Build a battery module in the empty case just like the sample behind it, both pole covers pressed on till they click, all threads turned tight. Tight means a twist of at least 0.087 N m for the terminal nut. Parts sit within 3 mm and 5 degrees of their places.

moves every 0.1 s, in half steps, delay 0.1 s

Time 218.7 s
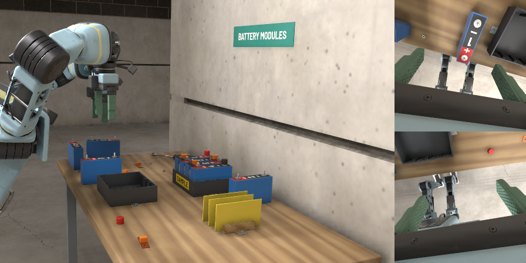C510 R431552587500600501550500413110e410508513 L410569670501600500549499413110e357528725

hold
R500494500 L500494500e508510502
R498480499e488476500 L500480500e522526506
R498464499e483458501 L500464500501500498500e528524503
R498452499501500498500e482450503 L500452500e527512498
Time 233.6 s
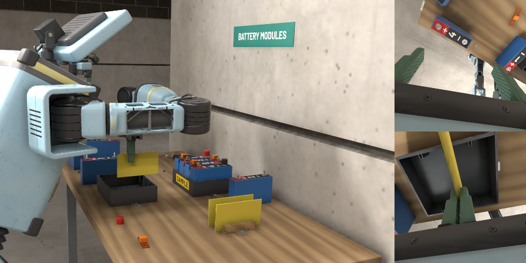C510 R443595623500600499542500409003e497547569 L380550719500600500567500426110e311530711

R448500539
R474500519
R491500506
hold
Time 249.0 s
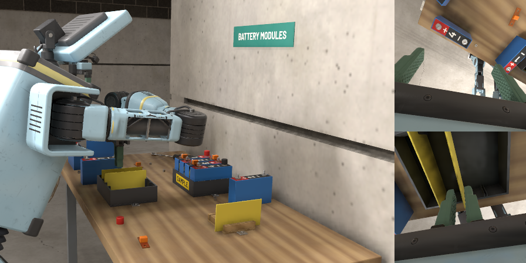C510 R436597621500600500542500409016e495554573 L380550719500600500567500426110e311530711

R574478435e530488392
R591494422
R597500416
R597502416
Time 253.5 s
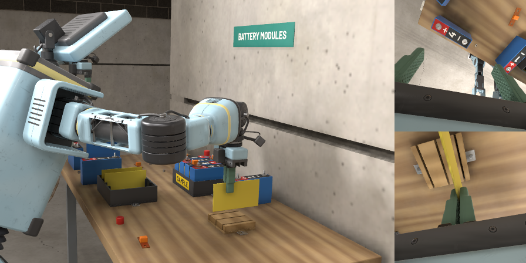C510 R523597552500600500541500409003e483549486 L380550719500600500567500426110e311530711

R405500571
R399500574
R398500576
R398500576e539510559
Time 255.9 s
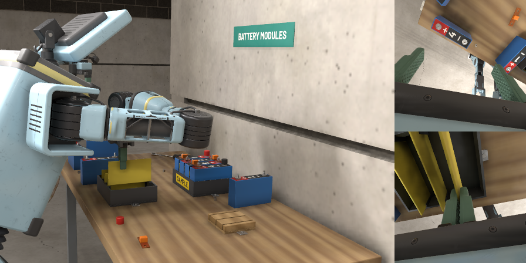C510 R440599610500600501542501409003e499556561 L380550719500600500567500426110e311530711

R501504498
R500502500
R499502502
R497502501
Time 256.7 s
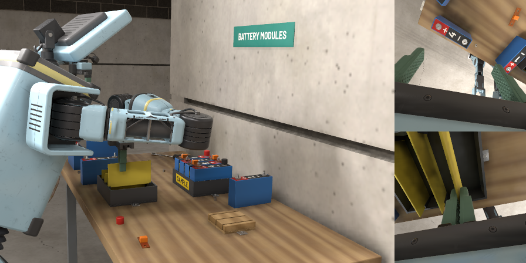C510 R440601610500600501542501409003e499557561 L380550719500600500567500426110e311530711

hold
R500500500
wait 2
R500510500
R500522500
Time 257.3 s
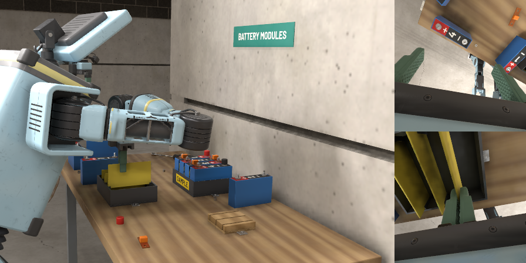C510 R440601610500600501542501409003e499558561 L380550719500600500567500426110e311530711

R500532500
R500538500
R500534500
R500528500
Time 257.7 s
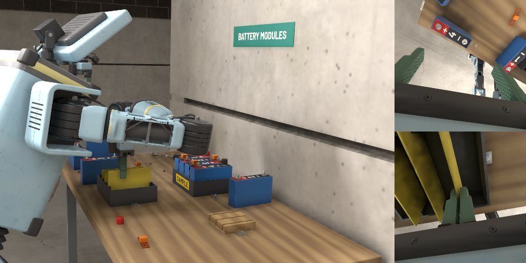C510 R440608610500600501542501409003e499562560 L380550719500600500567500426110e311530711

R500518500
R500510500
hold
hold
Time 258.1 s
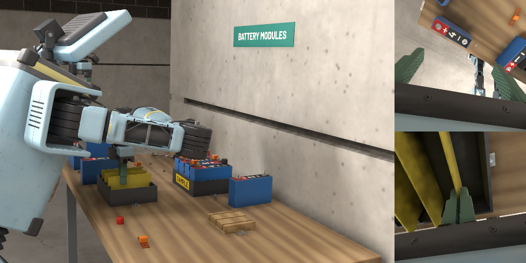C510 R440612610500600501542501409003e498564559 L380550719500600500567500426110e311530711

R500500500
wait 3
R500500500500500500513
hold
hold
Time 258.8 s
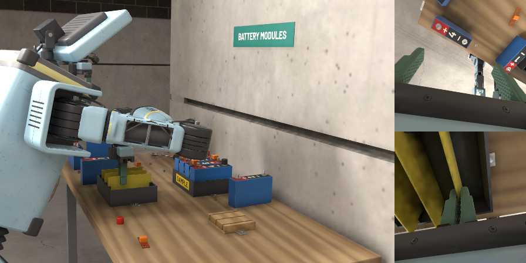C510 R440612610500600501542501409012e498564559 L380550719500600500567500426110e311530711

hold
R500494500
R500480500
R500460500
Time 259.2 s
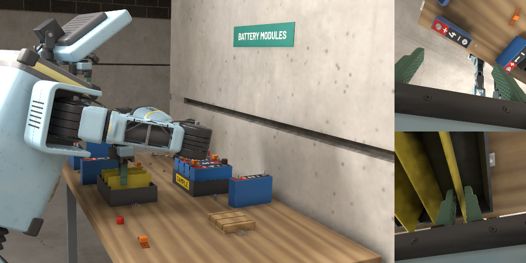C510 R441611610500600500542501409016e498564559 L380550719500600500567500426110e311530711

R500434500
R506418501
R523422500
R550440498500500500540e512450461
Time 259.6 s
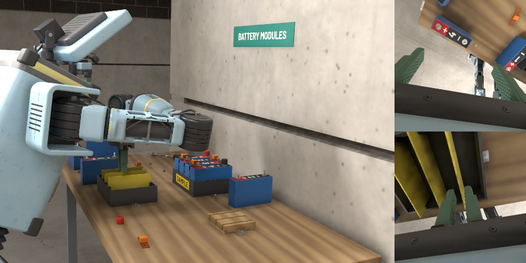C510 R441598610500600501542501409016e499557561 L380550719500600500567500426110e311530711

R585466495500498500500e514466431
R606488494e510492422
R618498494500498500500e505502421
R622502495
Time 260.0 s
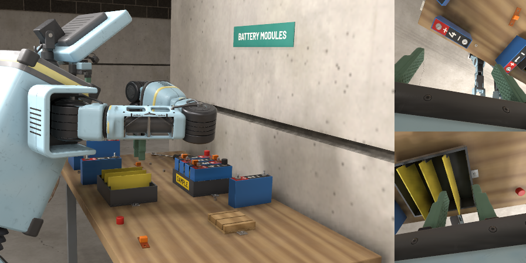C510 R457589610500600501543501410047e502550548 L380550719501600500567500426110e311530711

R622500495498498499500
R621502494498498499500
R624502496501498498500
R622502495501498498500
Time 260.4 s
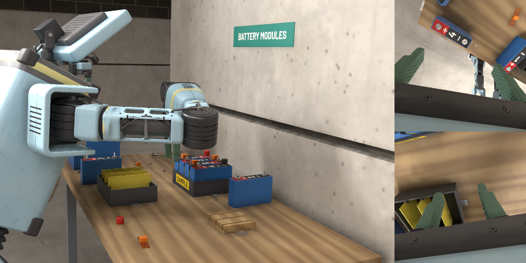C510 R484589609499600500544500410056e502551536 L380550719501600500567500426110e311530711

R622500495499498497500
R622500495498496499500e501492503
R624500496e502488513
R619500497501498498500
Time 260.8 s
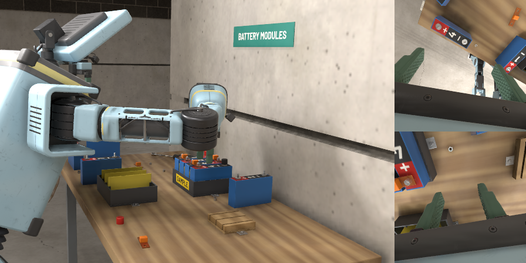C510 R511590608499600500546500411056e502550533 L380550719500600500567500426110e311530711

R610500496
R593500498499498497500
R564500499
R534500502
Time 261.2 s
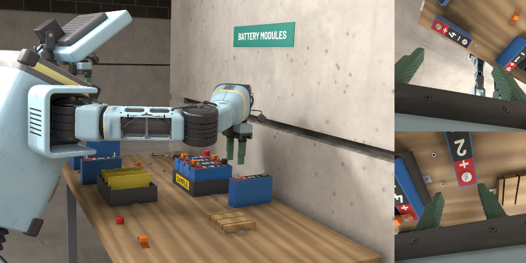C510 R535590607499600500547500412056e502549539 L380550719500600500567500426110e311530711

R514500504
hold
hold
hold
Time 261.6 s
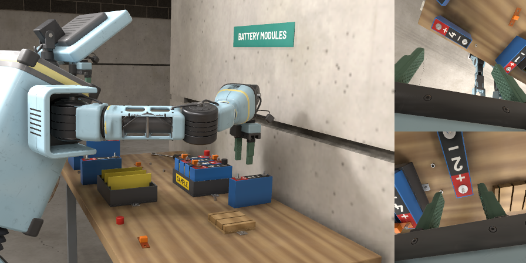C510 R540590608500600500547500412056e502549542 L380550719500600500567500426110e311530711

hold
R518518509
R536538515
R535558516
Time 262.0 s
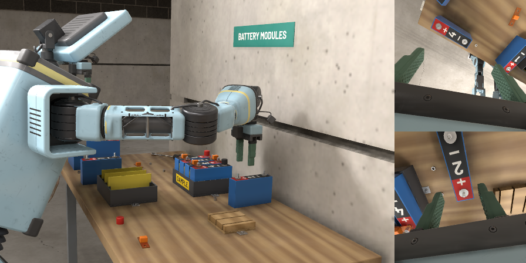C510 R542592609500600500547500412056e502549543 L380550719501600500567500426110e311530711

R528564512501500498500
R515552507
R504530500
R500514500
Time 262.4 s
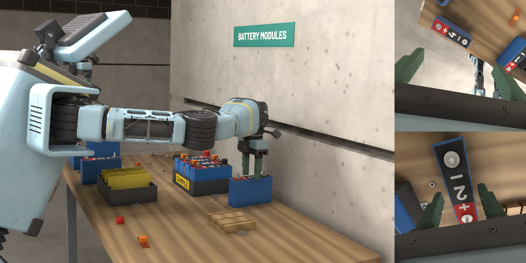C510 R547604611500600500547500412056e502554549 L380550719500600500567500426110e311530711

hold
hold
hold
R500500500500500500460
R500500500500500500460
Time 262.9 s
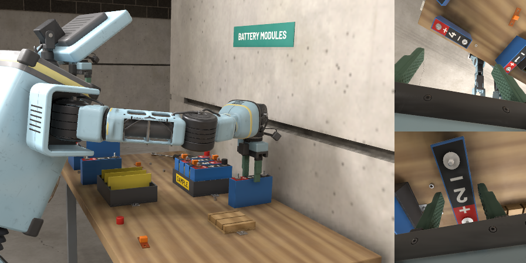C510 R547605611500600500547500412055e502555548 L380550719500600500567500426110e311530711

R500500500500500500460
R500500500500500500490
R490490501500500500490
R475474506500500500490e501484487
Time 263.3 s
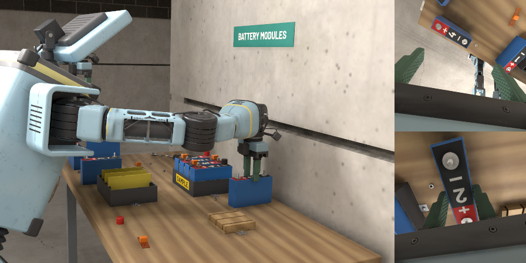C510 R547605611500600500547500412040e502555548 L380550719500600500567500426110e311530711

R449446511
R419416519501502498500
R396400521
R388396523502502501500
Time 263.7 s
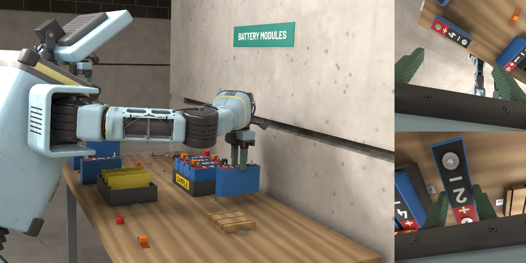C510 R533594614501600500547500412040e502552544 L380550719500600500567500426110e311530711

R386402522e499460495
R385410524500502500500e496436502
R385424524e494432506
R383450523500502500500e494454513
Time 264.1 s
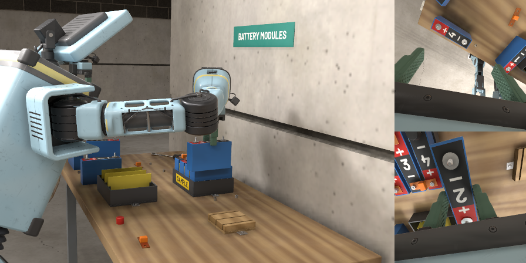C510 R509575618500600500545500411040e502542543 L380550719500600500567500426110e311530711

R383474523e496480521
R385486524500502500500e496488533
R382490525e495486539
R382490525500502500500e493484547
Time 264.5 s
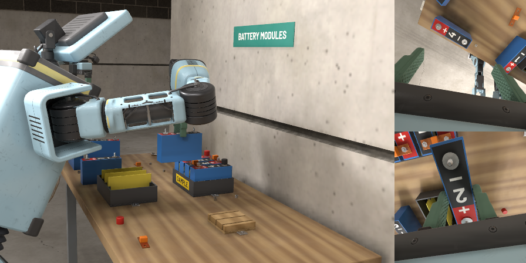C510 R484572622500600500544500410040e501536548 L380550719500600500567500426110e311530711

R382490525e489480557
R383492523502502501500e483482562
R386496522e480484568
R391506523500502500500e475486572
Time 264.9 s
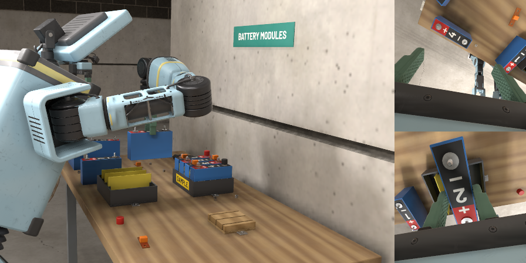C510 R458571626500600500543500409040e498533560 L380550719500600500567500426110e311530711

R406520520e476492567
R428536515
R457536509
R482528503
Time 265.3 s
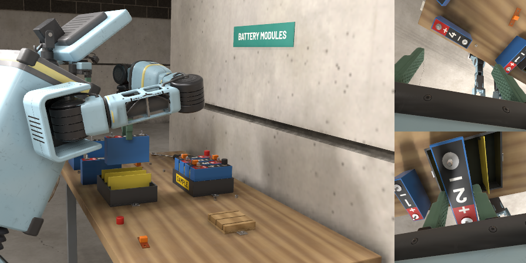C510 R440578630500600500542500409040e493532573 L380550719501600500567500426110e311529711

R496512502
hold
R498494499
hold
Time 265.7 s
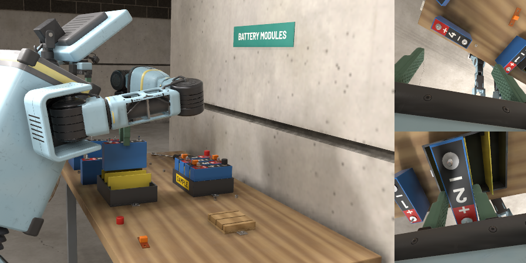C510 R439582630500600500542500409040e493535575 L380550719500600500567500426110e311530711

hold
R499508497500500504500
R499524495500500507500
R499532495499500506500
R499528497
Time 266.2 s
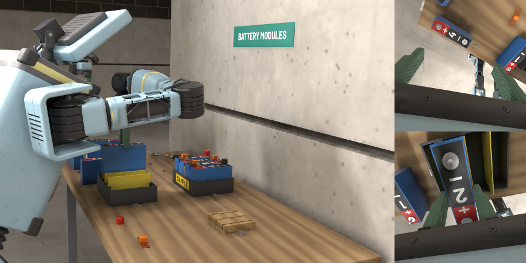C510 R438585629497600500542501409040e494538574 L380550719500600500567500426110e311530711

R500518500
R500510500
R499500502
R499496502
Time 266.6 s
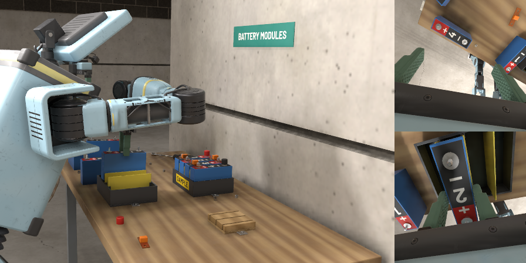C510 R439591629496600499542501409040e495541574 L380550719500600500567500426110e311530711

R498496503
R499496506
R503494507501500498500
R504494505
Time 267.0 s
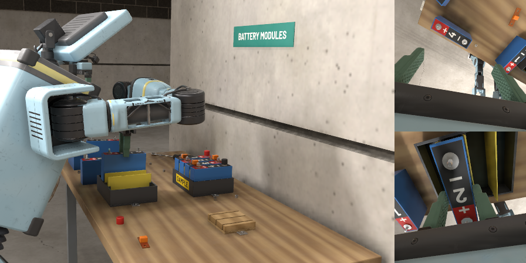C510 R438592630496600499541500409040e494542575 L380550719500600500567500426110e311530711

R502496504504498498500
R499498502505498496500
R500496500
R499496497
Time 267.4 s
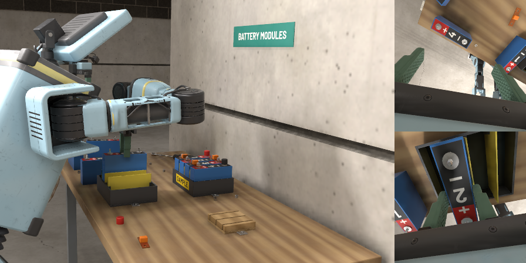C510 R439592630498600500542500409040e494542575 L380550719500600500567500426110e311530711

R500498496501500498500
R500498496
R499498497
R496500500501500498500
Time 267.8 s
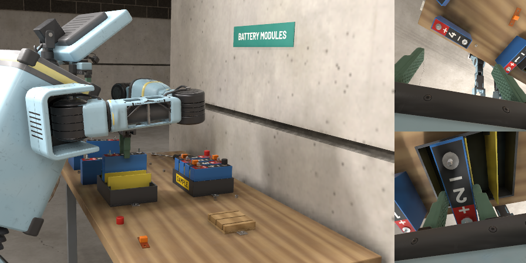C510 R439593630499600501542501409040e494542575 L380550719500600500567500426110e311530711

hold
hold
hold
R500502500
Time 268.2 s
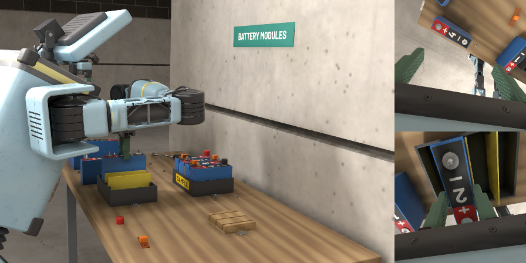C510 R439594630500600501542501409040e494542575 L380550719500600500567500426110e311530711

R500514500
R498524499
R498528499e498510503
R498526499e499510502
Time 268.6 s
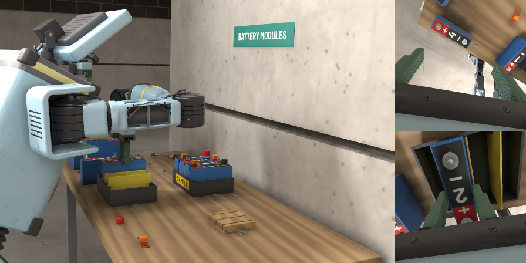C510 R439599630500600501542501409040e494544575 L380550719500600500567500426110e311530711

R498518499e500512500
R498510499e500508500
R500502500e499502502
R500496500e499498502
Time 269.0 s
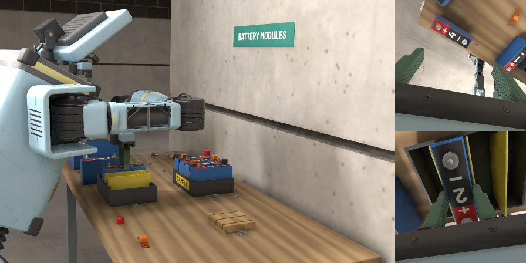C510 R439603630500600501542501409040e494547575 L380550719500600500567500426110e311529711

Re500498500
hold
hold
R500502500500500500510 L497518498500486500500
R500498500500500500508 L493540496500466500460
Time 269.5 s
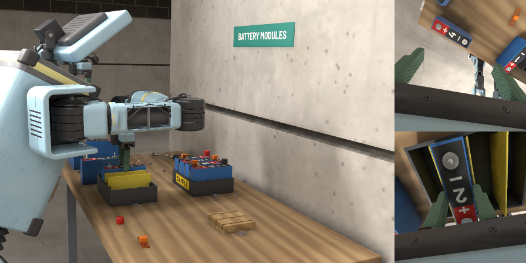C510 R439603630500600501542501409040e494547575 L380550719500600500567500426110e311530711

R498484499 L489566496500438500460
R501464498 L486588492500414500460e462530493
R510436487 L485600491500402500460e457530490
R523416474 L483598490500398500473
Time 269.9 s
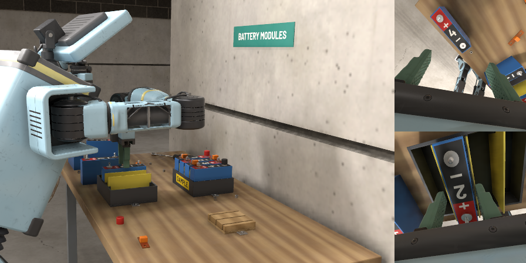C510 R439600630500600502542501409048e494545575 L378564717500600501592500461082e305535710

R544416450 L484594488500404500500
R566428425497500501500 L487584490500416500500
R579456412e526482376 L492560493500442500500
R585482406 L496538495500468500500
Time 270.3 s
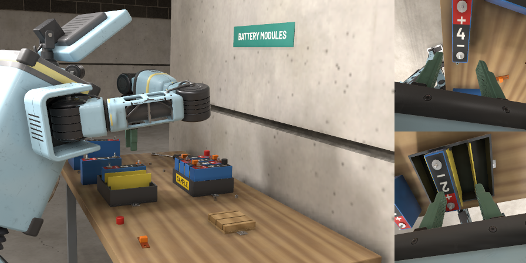C510 R448582619500600501542501409048e499537561 L375584715500600500595500530055e299541708

R584496404 L498518499500486500500
R584502404
R583500405
R583500405
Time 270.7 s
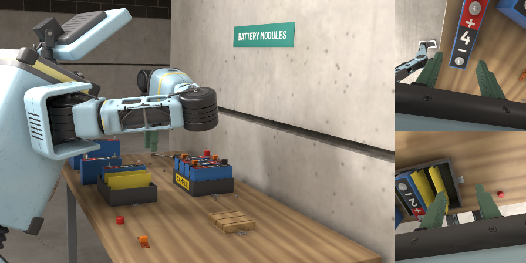C510 R467580599500600501542501409048e501539531 L374590715500600500590500544055e297542708

R586500405
R585500406
R578500414
R568500422
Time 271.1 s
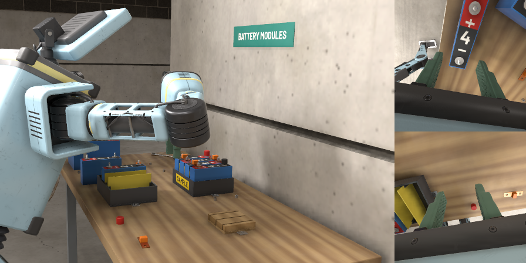C510 R486580579500600501542501409048e494543503 L374589715500600500590500544055e297542708

R550500444
R532500466
R515500486
hold
